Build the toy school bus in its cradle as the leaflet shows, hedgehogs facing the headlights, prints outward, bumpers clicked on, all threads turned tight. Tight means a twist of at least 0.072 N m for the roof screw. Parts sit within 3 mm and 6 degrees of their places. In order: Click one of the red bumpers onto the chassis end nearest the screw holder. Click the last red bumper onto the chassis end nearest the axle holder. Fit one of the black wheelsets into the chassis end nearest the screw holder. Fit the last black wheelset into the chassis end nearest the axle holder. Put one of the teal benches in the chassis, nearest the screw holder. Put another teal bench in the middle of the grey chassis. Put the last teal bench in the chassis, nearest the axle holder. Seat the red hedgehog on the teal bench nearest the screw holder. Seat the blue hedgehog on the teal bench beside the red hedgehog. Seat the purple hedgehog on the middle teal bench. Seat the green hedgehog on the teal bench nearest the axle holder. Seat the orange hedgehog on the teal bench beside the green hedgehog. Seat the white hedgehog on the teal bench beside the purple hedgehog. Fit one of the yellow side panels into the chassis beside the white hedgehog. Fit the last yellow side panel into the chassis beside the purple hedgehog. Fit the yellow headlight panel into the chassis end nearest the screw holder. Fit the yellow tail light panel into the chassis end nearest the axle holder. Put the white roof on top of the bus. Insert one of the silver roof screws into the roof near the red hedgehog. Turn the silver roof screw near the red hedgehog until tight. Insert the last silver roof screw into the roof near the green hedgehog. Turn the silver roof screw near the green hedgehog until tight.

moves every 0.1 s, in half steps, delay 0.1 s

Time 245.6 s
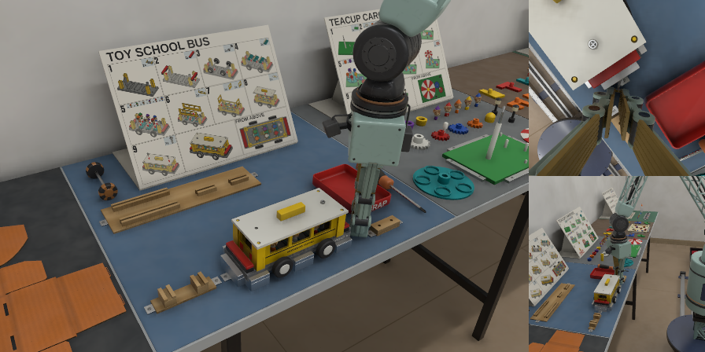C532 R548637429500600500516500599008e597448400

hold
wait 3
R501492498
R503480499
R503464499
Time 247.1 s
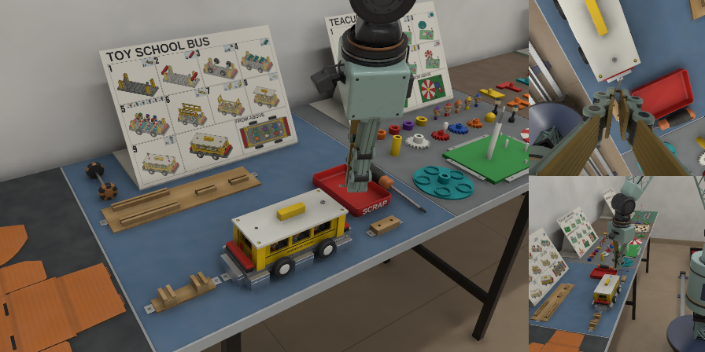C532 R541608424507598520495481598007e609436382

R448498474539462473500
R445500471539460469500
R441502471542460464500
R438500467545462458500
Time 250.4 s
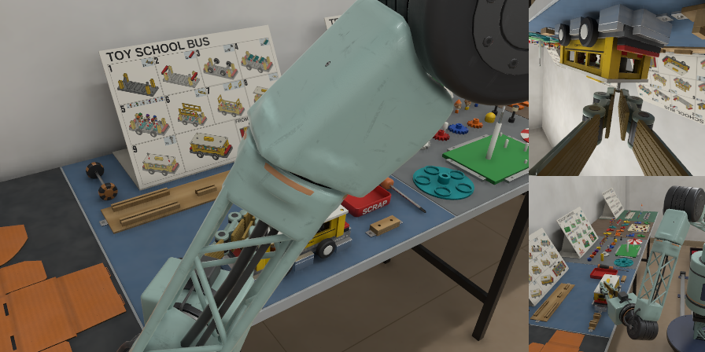C532 R497614401531502595405500531007e534512331

hold
hold
hold
R500506500
R500512500
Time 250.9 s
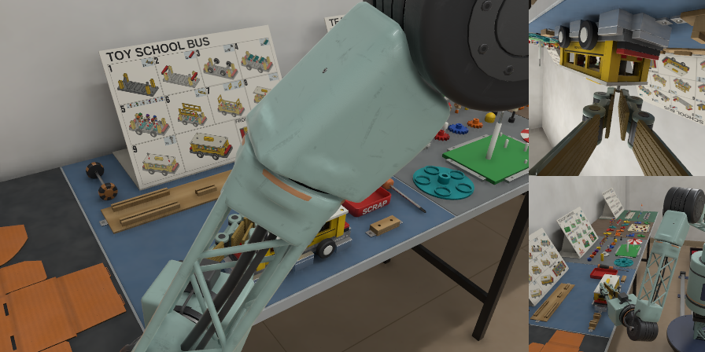C532 R497614401531502595405500531007e533513331

R500510500
R500504500500500500512
hold
hold
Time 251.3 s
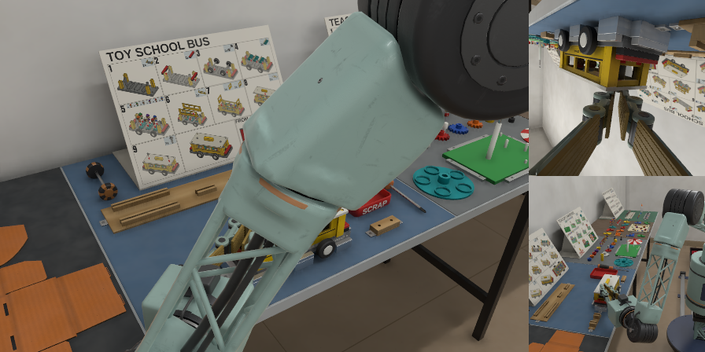C532 R497616401531502595405500531007e533514330

hold
hold
hold
R500498500
R500488500
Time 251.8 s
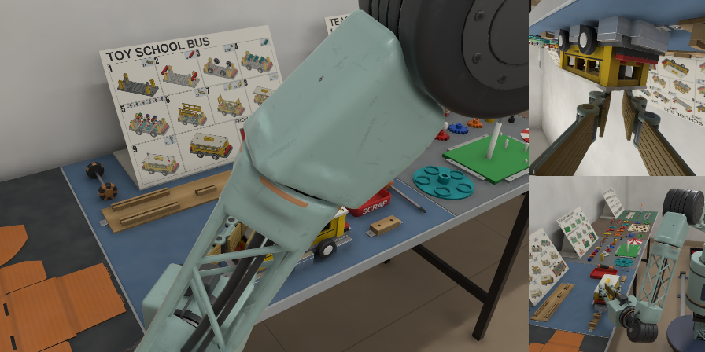C532 R497616401531502595405500531020e533514330

R500476500498500499500
R502466501483500493500
R501462503467498485500
R502470505450494480500
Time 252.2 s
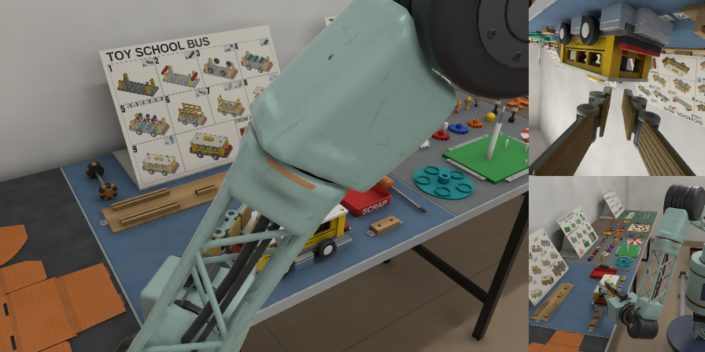C532 R497612401531505595405503531020e535509331

R502488505436490475500
R503496506428484473500
R502498505426478474500
R502498505425476478500
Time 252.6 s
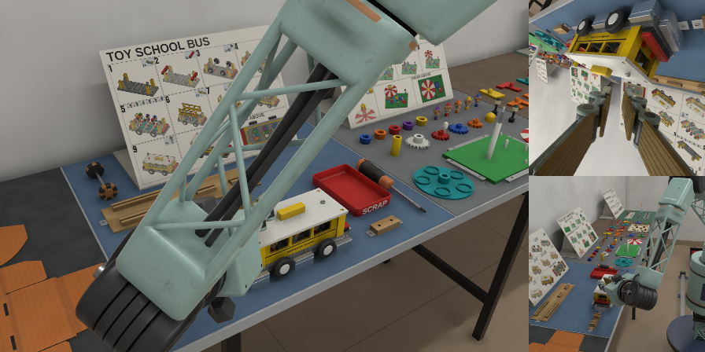C532 R498608403529537588407531517020e548486337

R500500504431472481500
R499500506433470485500
R503500504438470489500
R502500505442468494500
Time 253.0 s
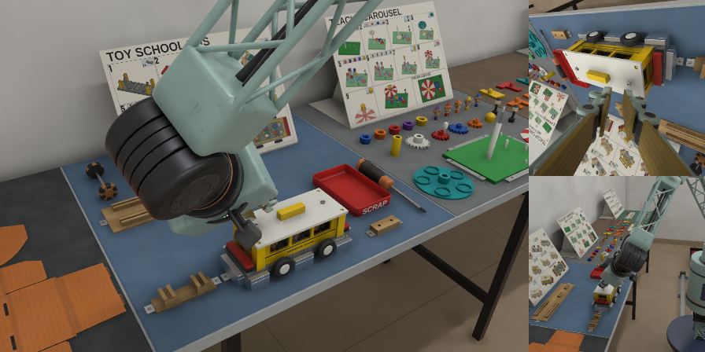C532 R498608403522571567414546479020e564466349

R501500503446468496500
R502502505449468498500
R502502505453468500500
R502502505456468501500
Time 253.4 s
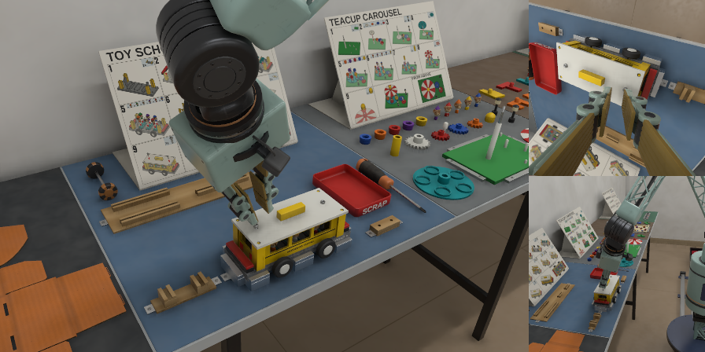C532 R498609404513590542425537444020e576455361

R501504503457470504500
R501508503458470507500
R503506504461470509500
R503508504469476506500
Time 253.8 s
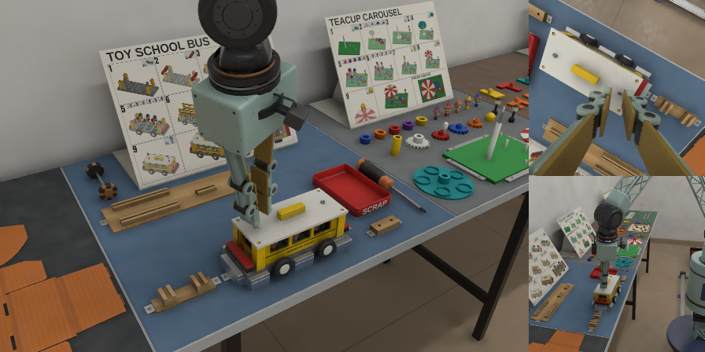C532 R498609405505599516441516421020e583451372

R501512503477484506500
R499512502
R502504501495498502500
R500502500
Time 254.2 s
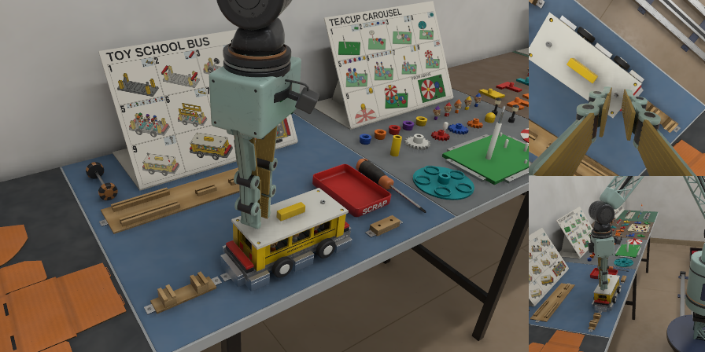C532 R498611405500600501452501412020e585450379

hold
hold
hold
R500512500500500500495
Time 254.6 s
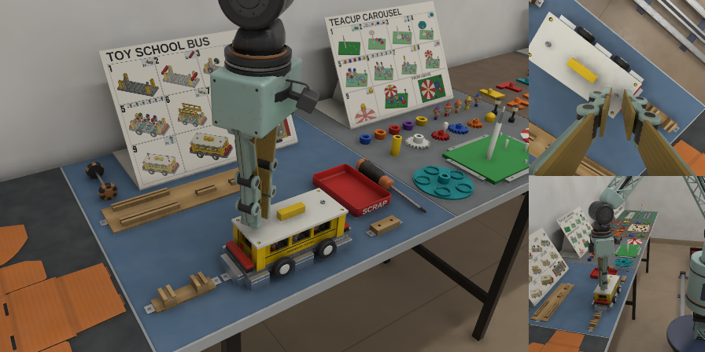C532 R498611405500600500452500412020e585451380

R500522500
R499524502
R500514500
R502506501
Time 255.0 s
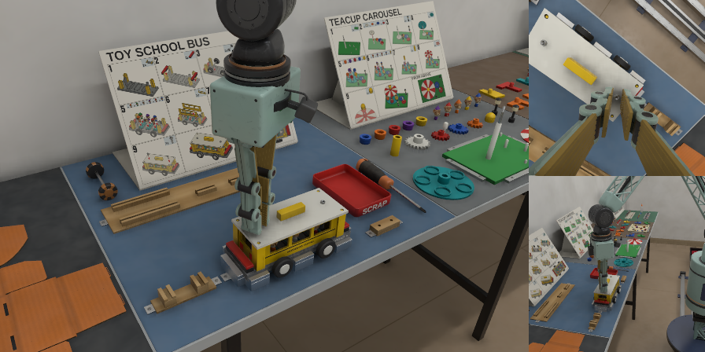C532 R498615406500600500452500412015e583452381

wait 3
R500502500
hold
hold
R500500500
R500498500500500500495
hold
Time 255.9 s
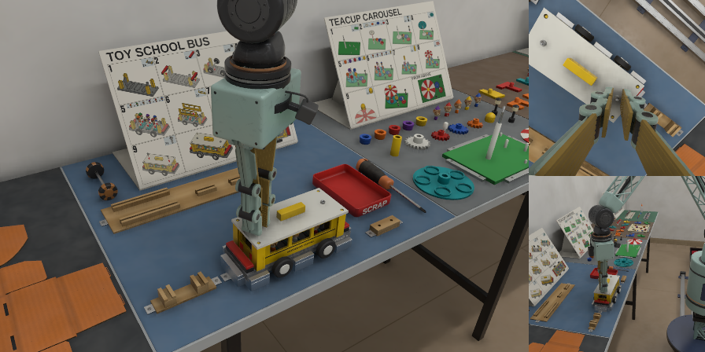C532 R498616406500600500452500412015e583452381

hold
hold
hold
hold
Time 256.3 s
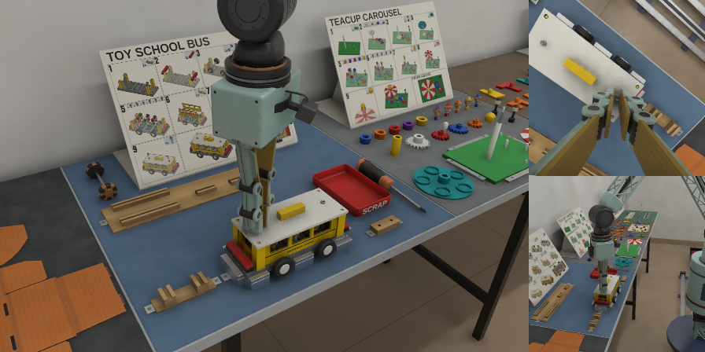C532 R498615406500600500452500412009e583452381

R500500500500500500491
hold
hold
hold
R500498500500518500500
